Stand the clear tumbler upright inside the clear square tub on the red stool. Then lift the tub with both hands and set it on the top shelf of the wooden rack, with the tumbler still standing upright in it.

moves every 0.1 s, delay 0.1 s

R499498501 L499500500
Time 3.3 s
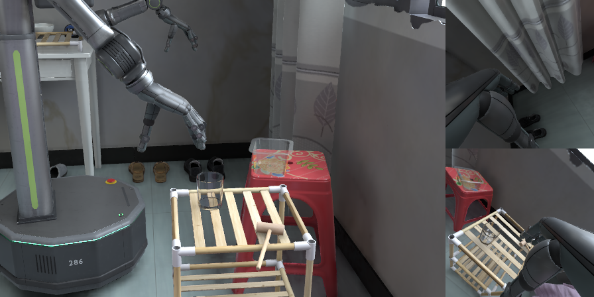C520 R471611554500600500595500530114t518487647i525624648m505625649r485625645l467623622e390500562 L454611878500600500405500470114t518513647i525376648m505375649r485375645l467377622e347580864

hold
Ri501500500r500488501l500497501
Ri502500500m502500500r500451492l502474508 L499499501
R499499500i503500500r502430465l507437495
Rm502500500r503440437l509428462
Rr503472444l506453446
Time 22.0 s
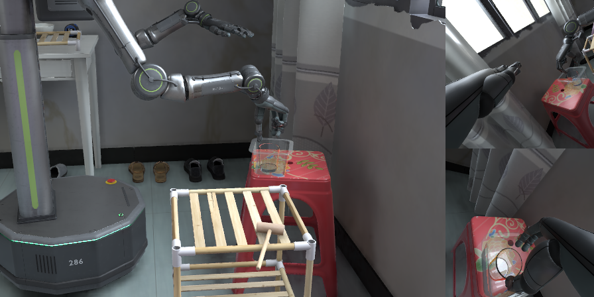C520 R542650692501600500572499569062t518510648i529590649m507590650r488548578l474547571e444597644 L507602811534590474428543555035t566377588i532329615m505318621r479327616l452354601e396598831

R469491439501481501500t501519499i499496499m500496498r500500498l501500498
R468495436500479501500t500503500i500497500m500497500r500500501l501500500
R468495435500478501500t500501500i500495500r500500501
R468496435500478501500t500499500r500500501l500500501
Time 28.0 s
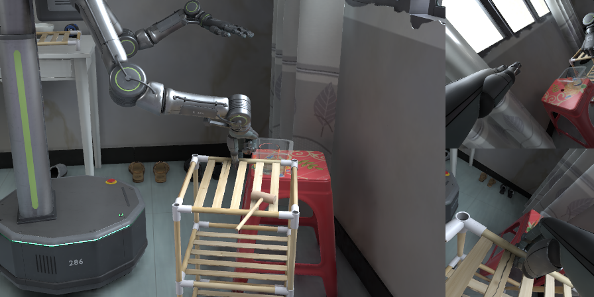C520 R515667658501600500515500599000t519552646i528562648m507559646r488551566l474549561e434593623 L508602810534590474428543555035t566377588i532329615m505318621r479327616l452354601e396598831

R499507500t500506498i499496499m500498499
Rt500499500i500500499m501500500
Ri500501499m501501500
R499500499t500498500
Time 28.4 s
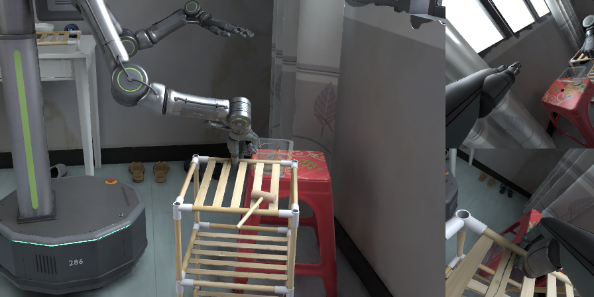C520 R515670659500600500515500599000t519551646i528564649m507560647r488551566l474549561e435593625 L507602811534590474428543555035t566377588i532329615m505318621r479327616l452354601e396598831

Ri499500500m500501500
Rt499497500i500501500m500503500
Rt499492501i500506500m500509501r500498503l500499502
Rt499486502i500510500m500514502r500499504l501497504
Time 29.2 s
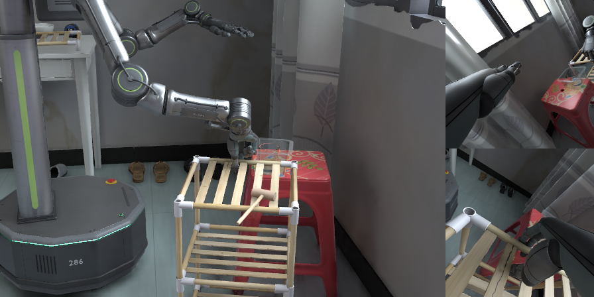C520 R515670659500600500515500599034t518532648i528586648m507581649r488548575l475547566e435593625 L508602810534590474428543555035t566377588i532329615m505318621r479327616l452354601e397598831

Ri499500500r500500503
Ri500497500l500500502
Ri500495500l501500502
Ri500494500m500498499r500499501l501500502
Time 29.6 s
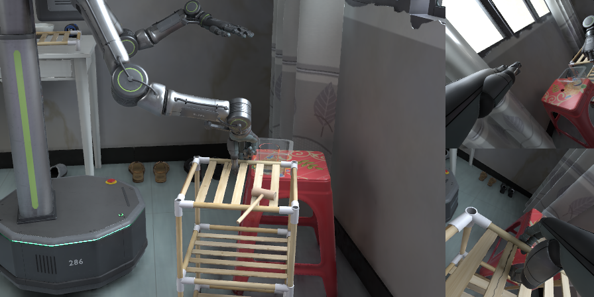C520 R515670659500600500515500599039t518530648i528588649m508585649r488548578l475547569e435593625 L507602810534590474428543555035t566377588i532329615m505318621r479327616l452354601e397598831

Ri500493500m500498500
Ri500493500m500497500l500500501
Ri500493500
Ri500493500
hold
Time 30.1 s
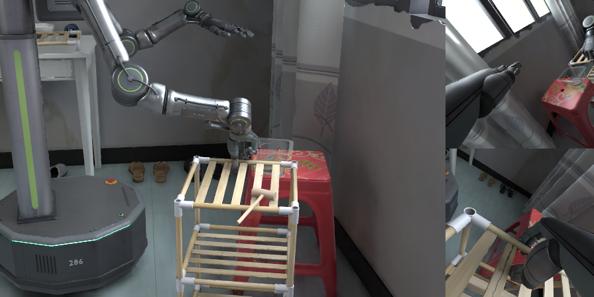C520 R515670659500600500515500599036t518530648i528584649m507582649r488548578l474547570e435593625 L507602811534590474428543555035t566377588i532329615m505318621r479327616l452354601e396598831

hold
Ri500495499
hold
R499499502t500496500i499499499m500504500 L499499499
R499499506i499501499 L499500497
R500499512 L498501493
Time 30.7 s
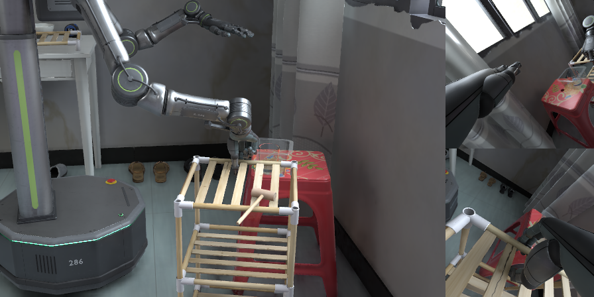C520 R515670660500600500515500599039t518527648i528584649m508585649r488548578l474547570e435593625 L507602810534590474428543555035t566377588i532329615m505318621r479327616l452354601e397598831

R501499516i499500500 L498503489500501500500
R501497516i500499500 L498504484
R501495514 L499506480499503499500
R500491510i500501500 L500508476498505499500
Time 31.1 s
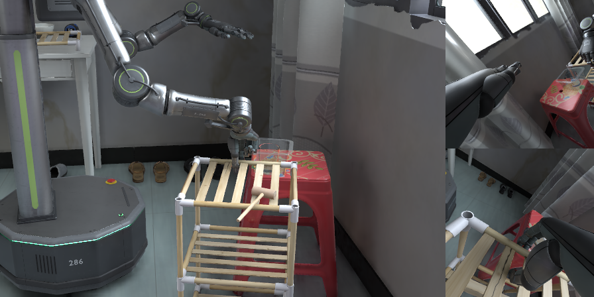C520 R515670664500600500515500599041t518526648i528584649m508586649r488548578l474547570e435595628 L507604806534590474429543556035t566377588i532329615m505318621r479327616l452354601e397599826

R500485506i500501500 L501510474498507498500
R499473503t500503500i500497500m500497500 L502511472497509498500
R499458501500501500500t500505500i500496500m500495500 L503512472497510498500
R503448502500506502500i500496500m500495500 L504511471496511498500
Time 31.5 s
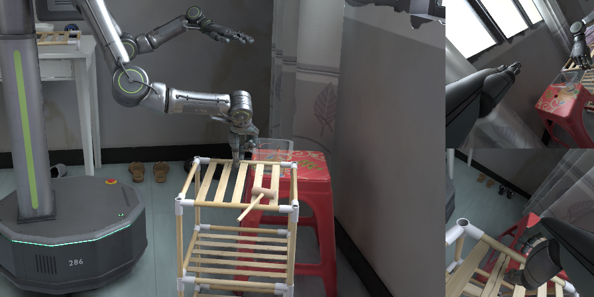C520 R515663666500600500515500599037t518528648i528582649m507583649r488548578l474547570e434594626 L508607796533589468435546561035t566377588i532329615m505318621r479327616l452354601e398600821

R509446505500514506500t500504500i500496500m500495500 L504512472496511497500
R517454509500521510500t500503500i500496500m500496500 L504513472496512497500
R524466512500526512500t500503500 L504513471496512497500
R528478515500529513500t500503499m500498499 L505513471496512498500
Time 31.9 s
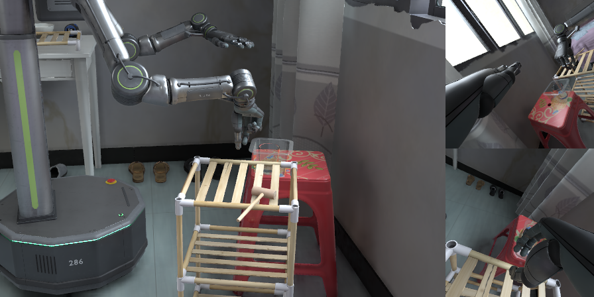C520 R520648668492600500534502594027t518532648i528578649m507578649r488548578l474547570e438591622 L509612787531587461445550567035t566377588i532329615m505318621r479327616l452354601e402599816

R530487516500530513500t501512497i500495499m500494498r500501497l501500498 L506512470496511498500
R531492516499530513500t500501500i501500500m500500501r499500500l500500501 L506512470496511498500
R532494516499530513500t500504500i500498500m500498500r500500499l501500500 L507513470496511497500
R532495516499530513500t499495502i500502501m500503501r500500502l500500501 L508513470496511497500
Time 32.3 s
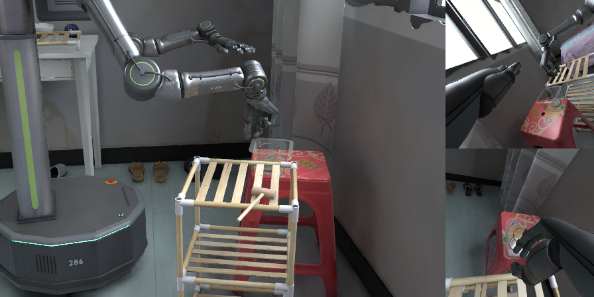C520 R529645673478597505562510578020t518537647i528576649m508576649r488548578l475547570e446589628 L512616777527584453455554571035t566377588i532329615m505318621r479327616l452354601e407597811

R532496515499530512500 L508513470497511497500
R532496515499530512500 L509513469497512497500
R531496515499530512500 L510512468497512497500
R531496515499530512500 L511513468496511498500
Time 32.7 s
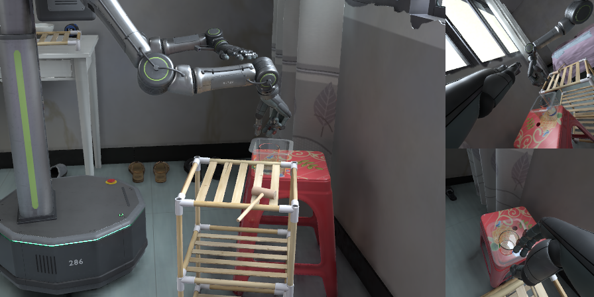C520 R539644678467593514582521554024t518535648i528577649m508577649r488548579l475547571e454586636 L515620766523581447466558574035t566377588i532329615m505318621r479327616l452354601e414593808

R531496515499530512500 L511512468497509498500
R531497515499530512500 L510511468497508499500
R531498515499530513500 L509510470498506499500
R532499515499529512500 L507509473
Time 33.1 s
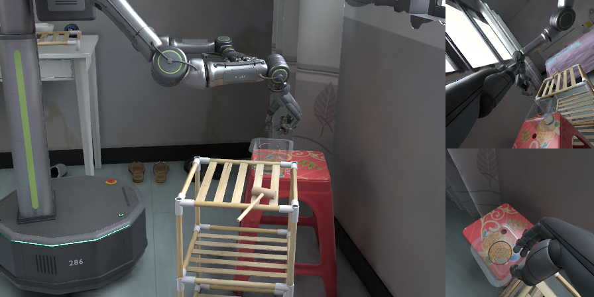C520 R549643683460588526591534524024t518535648i528577649m508577649r488548579l475547571e464581645 L518624756519579442474561575035t566377588i532329615m505318621r479327616l452354601e423586804

R536501517499527511500 L505507478
R535502518499523509500 L503505483
R531501517499515506500 L502503487500500499500
R522500513499508502500 L502501491
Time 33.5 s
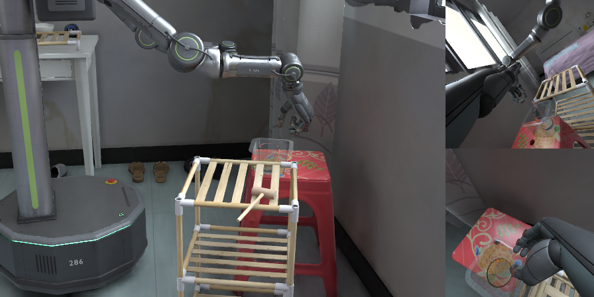C520 R561644689458583537589545500024t518535648i528577649m508577649r488548579l475547571e476571656 L520627749519579441475561575035t566377588i532329615m505318621r479327616l452354601e426584800

R512499508 L500500495
hold
hold
hold
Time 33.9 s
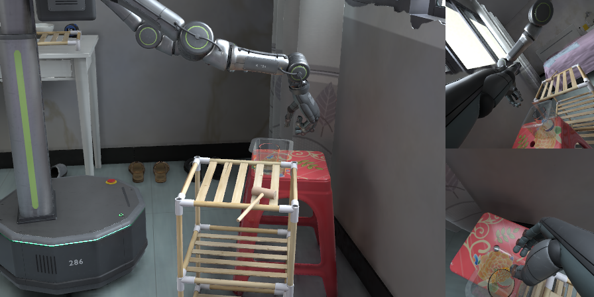C520 R564644691459583538589545498024t518535648i528577649m508577649r488548579l475547571e480567660 L521627748519579442476561575035t566377588i532329615m505318621r479327616l452354601e427583799

hold
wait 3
R497497500 L498498501
hold
hold
